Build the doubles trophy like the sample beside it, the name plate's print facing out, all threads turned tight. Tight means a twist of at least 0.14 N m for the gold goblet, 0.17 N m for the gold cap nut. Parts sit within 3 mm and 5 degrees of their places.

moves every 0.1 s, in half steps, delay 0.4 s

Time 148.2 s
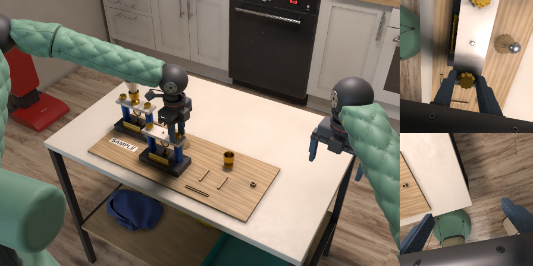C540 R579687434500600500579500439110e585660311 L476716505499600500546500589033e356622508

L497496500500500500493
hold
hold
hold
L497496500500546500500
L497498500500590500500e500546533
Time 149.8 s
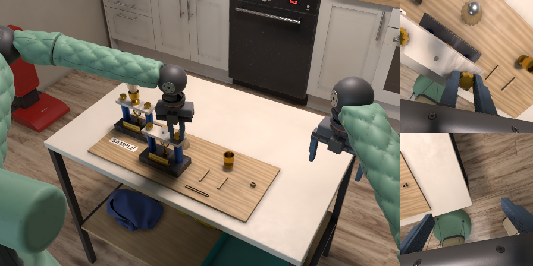C540 R579687434500600500579500439110e584660311 L476716505500600500593500463023e352639518

L496496499500604500500e511536516
L496496499500606500500
L496496499500604500500e512534514
L497496500500606500500
L497496500500604500500e513530513
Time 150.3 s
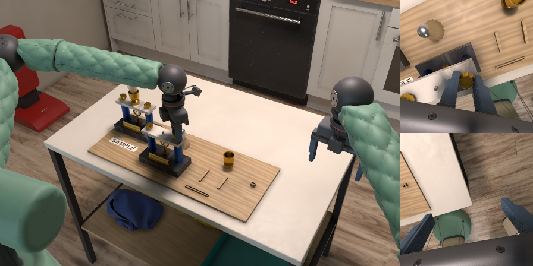C540 R579687434500600500579500439110e584660311 L476717505500600500518500402023e351648522

L497496500500604500500
L497496500500604500500e513528510
L497496500500606500500
L497496500500606500500e513528510
L497496500500606500500
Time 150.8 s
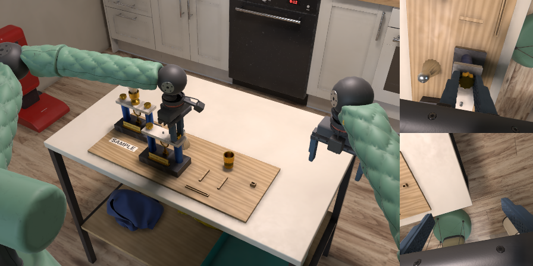C540 R579687434500600500579500439110e585660311 L476717505500600500427500432023e351656526

L496496499500606500500e511524509
L496496499500606500500
L497496498500604500500e511526509
L498496499500606500500
L498496499500606500500e512524507
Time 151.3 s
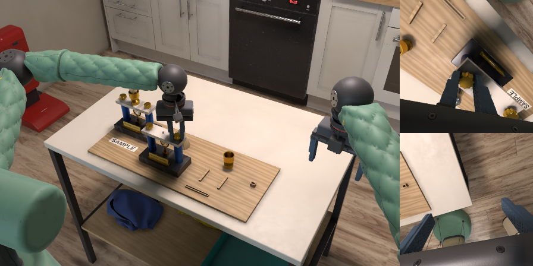C540 R579687434500600500579500439110e584660311 L476717505500600500404500526023e352662528

L498496499500596500510
L498496499500564500500
hold
hold
L496498499
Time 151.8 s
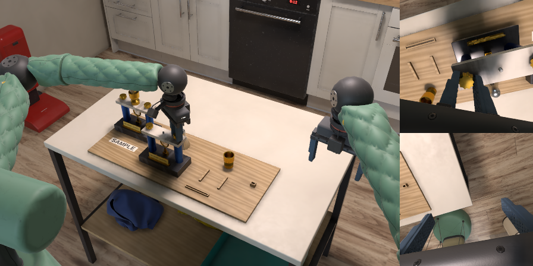C540 R579687434500600500579500439110e584660311 L476717505499600500468500595023e353668529

hold
hold
hold
L498498499500456500500e506492499
L498498499500410500500
L498496499501396498500e504480495
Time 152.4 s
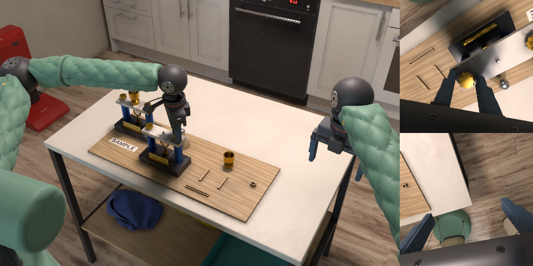C540 R579687434500600500579500439110e584660311 L476716505499600500477500597033e353669529

L497498500501398498500
L496496499500396500500e508486496
L497498500500394500500e506480495
L498496499500394500500
L497498500500394500500e508484496
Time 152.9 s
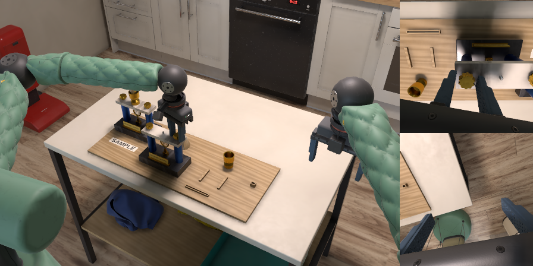C540 R579687434500600500579500439110e585660311 L476716505500600500418500557033e352664528

L497498500500394500500
L496496499500396500500e508480493
L496496499500396500500
L498496499500394500500e509476492
L498498499500394500500
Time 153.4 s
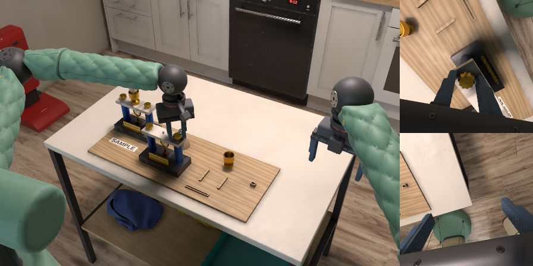C540 R579687434500600500579500439110e585660311 L476717505500600500408500460033e352658526

L498496499500398500500e511478493
L497498500500396500500
L497498500500394500500e510474490
L497498500501396498500
L497496498500394500500e511472489
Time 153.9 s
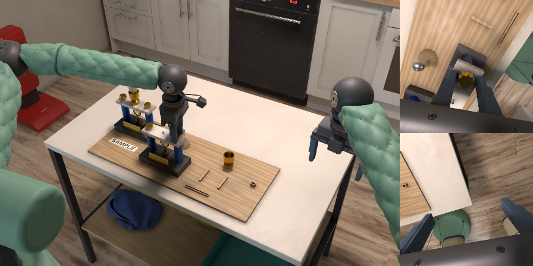C540 R579687434500600500579500439110e584660311 L476717505500600500484500401033e351651523

L496496499500394500500
L497496500500394500500e515472487
L498498499500394500500
L498498499500396500500e517470485
L497498500500394500500
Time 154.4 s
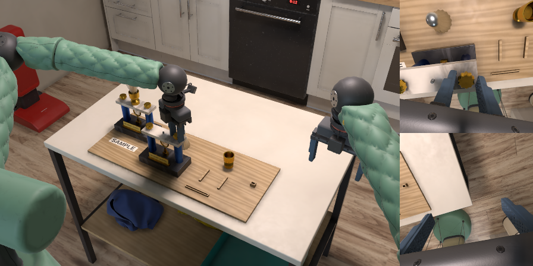C540 R579687434500600500579500439110e585660311 L476717505500600500575500434033e352642520

L497496500501394498500e516466482
L496496499501396498500
L497496498500396500500e522464479
L497498500500394500500
L497496500500402500500e524464476
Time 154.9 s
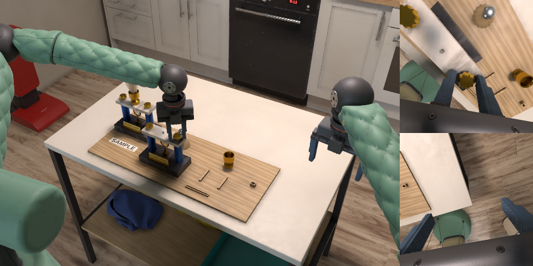C540 R579687434500600500579500439110e584660311 L476717505500600500596500529033e353632514

L497498500500440500500
hold
hold
L496498499500500500483
hold
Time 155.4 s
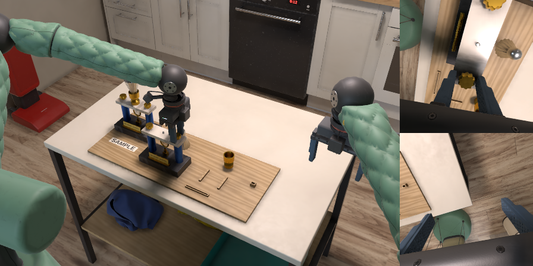C540 R579687434500600500579500439110e585660311 L476716505500600500541500591033e356622508

L498496499
hold
hold
hold
L498496499500546500500
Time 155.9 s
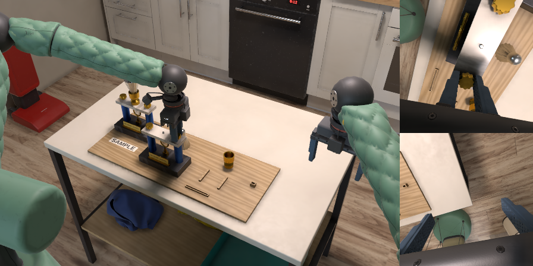C540 R579687434500600500579500439110e584660311 L476717505499600500539500592023e356621508

L498496499500590500500e503546532
L498496499498604499500
L498496499498606499500e501548531
L498496499498606499500
L497496498498606499500e502546527
L497496498498604499500
L497496498500606500500e507542523
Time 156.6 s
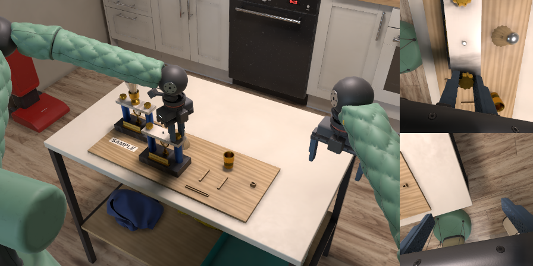C540 R579687434500600500579500439110e585660311 L476717505499600500586500551023e354630514

L498496499500604500500
L497496498498604499500e508540519
L496496499498604499500
L496496499500606500500e509538517
L497496500500606500500
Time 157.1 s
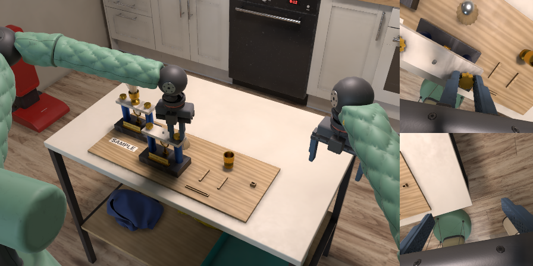C540 R579687434500600500579500439110e585660311 L476717505500600501588500453023e352641519

L497496500500604500500e511536516
L497496500500604500500e510530513
L497496500500606500500
L497496500500606500500e510532513
L497496500500606500500
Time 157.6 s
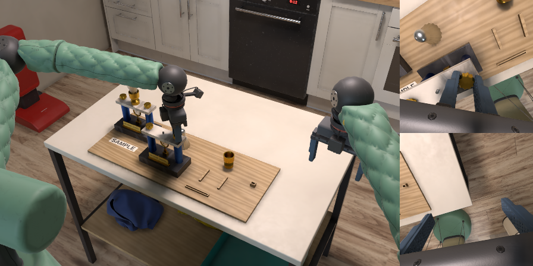C540 R579687434500600500579500439110e584660311 L476717504500600500509500400023e351650523

L497496500500604500500e513528510
L497496500500604500500
L497496500500604500500e510528510
L497496500500608500500
L497496500500604500500e511526509
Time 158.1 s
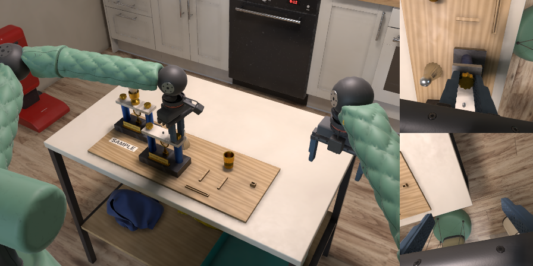C540 R579687434500600500579500439110e584660311 L476717504500600500420500440023e352657526

L497496500500604500500
L497496500500606500500e511528509
L497496500500606500500e512524507
L497496500500608500500
L498496499500600500510e511520506
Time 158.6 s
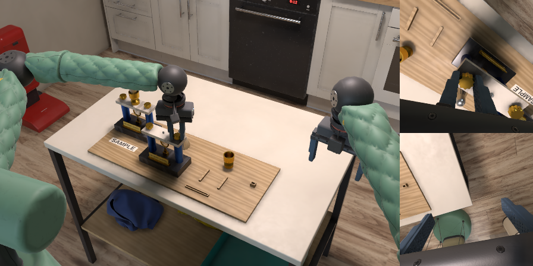C540 R579687434500600500579500439110e584660311 L476717505500600500406500535023e352664528

L498496499500562500500
hold
hold
hold
hold
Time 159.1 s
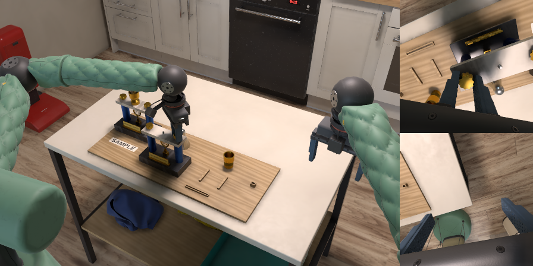C540 R579687434500600500579500439110e584660311 L476717505500600500473500596023e352668529

L496498499500456500500
L496498499500410500500e507490498
L497498500500398500500
L498496499500396500500e505482496
L498496499500396500500
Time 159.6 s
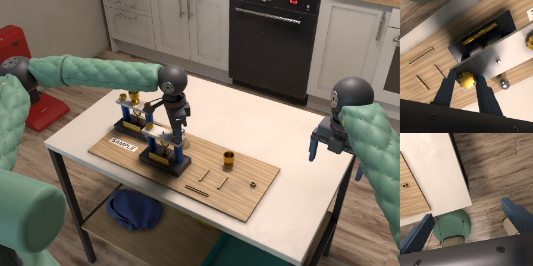C540 R579687434500600500579500439110e585660311 L476717505500600500463500593033e353668529

L496496499500396500500e506482495
L497498500501394498500
L497498500501392498500e506482495
L497498500500394500500
L498496499500396500500e511478493
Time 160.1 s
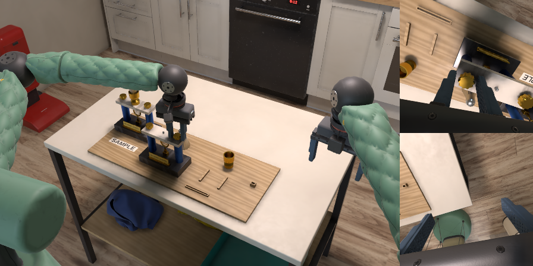C540 R579687434500600500579500439110e585660311 L476717505500600500402500520033e352662528

L497496498500396500500
L496496499500394500500e508478493
L497498500500396500500
L497496500500394500500e512476491
L498498499500394500500
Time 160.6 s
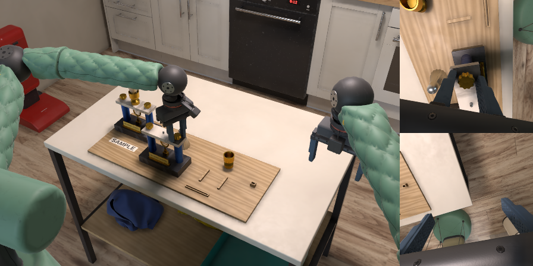C540 R579687434500600500579500439110e584660311 L476717504500600500431500427033e351656525

L498496499500396500500e510476490
L497498500500396500500
L497496500501394498500e510474490
L496496499501396498500e511472489
L497498498500398500500e513470487
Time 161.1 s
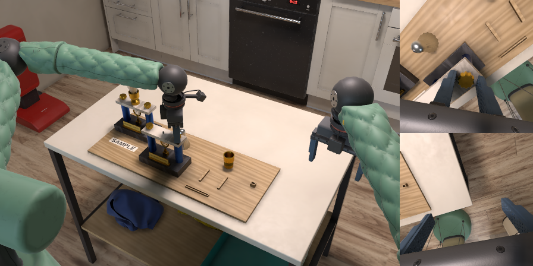C540 R579687434500600500579500439110e585660311 L476717505500600500524500403033e352648522

L497498500500396500500
L497496500500394500500e515472487
L497498500500396500500
L498496499501394498500e516466482
L497498498501396498500
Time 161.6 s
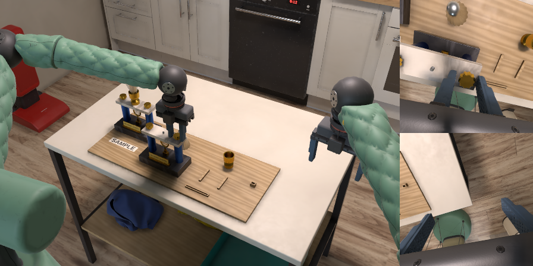C540 R579687434500600500579500439110e584660311 L476717505500600500595500470033e352639518

L497496498500394500500e519464479
L497498500500396500500e523462477
L497496500500402500500
L497498500500438500500e517480488
hold
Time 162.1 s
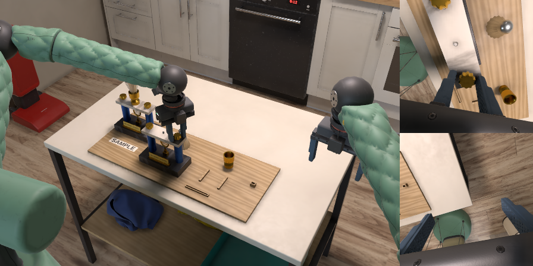C540 R579687434500600500579500439110e584660311 L476717504500600500577500564033e354628512

hold
L497498500501500498483
hold
L497496498
hold
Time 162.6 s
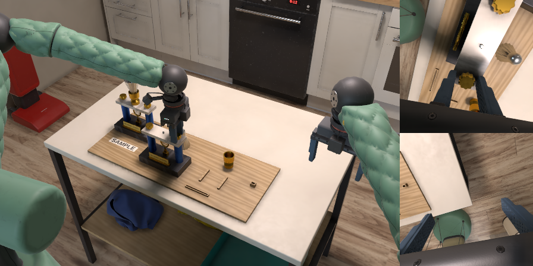C540 R579687434500600500579500439110e585660311 L476717505499600500540500592033e356622508

hold
L497496498500500500492
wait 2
L497496498500546500500
L497496498500590500500e504546531
L498496499498606499500
L498496499498606499500e504548531
